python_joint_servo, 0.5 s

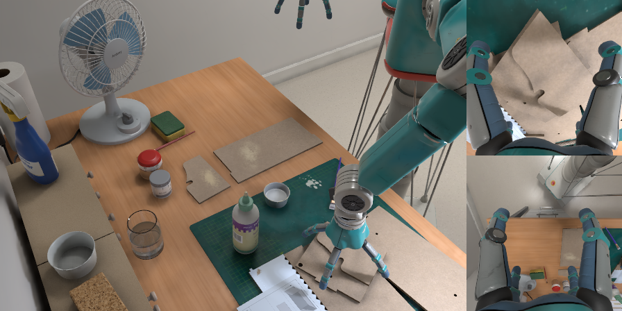R joints 85 21 -62 102 88 -101 7, 354 7 1027, 0 0 -100, 0 100 0, 126, tips 0 -73 123, 72 0 123, 0 72 123, -72 0 123. L joints -4 107 -57 105 -82 30 -112, 160 613 784, -6 -1 -100, -37 -93 3, 126, tips 0 91 110, 92 0 111, 0 -92 111, -92 0 111. Torso joints 468. Camera 241 1199 1610, 19 -70 -69, -97 -25 -1
right.servo_j([1.490, 0.369, -1.079, 1.787, 1.538, -1.767, 0.114])
right.gripper.move(0.126)
right.move_thumb(0.000, -0.073, 0.123)
right.move_index(0.072, 0.000, 0.123)
right.move_middle(0.000, 0.072, 0.123)
right.move_ring(-0.072, 0.000, 0.123)
left.servo_j([-0.071, 1.866, -0.993, 1.838, -1.424, 0.528, -1.952])
left.gripper.move(0.126)
left.move_thumb(0.000, 0.091, 0.110)
left.move_index(0.092, 0.000, 0.111)
left.move_middle(0.000, -0.092, 0.111)
left.move_ring(-0.092, 0.000, 0.111)
torso.move(0.468)

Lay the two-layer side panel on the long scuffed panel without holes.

left.servo_j([-0.062, 1.833, -0.989, 1.806, -1.435, 0.546, -1.947])
left.move_thumb(0.000, 0.087, 0.114)
left.move_index(0.087, 0.000, 0.113)
left.move_middle(0.000, -0.087, 0.113)
left.move_ring(-0.087, 0.000, 0.113)
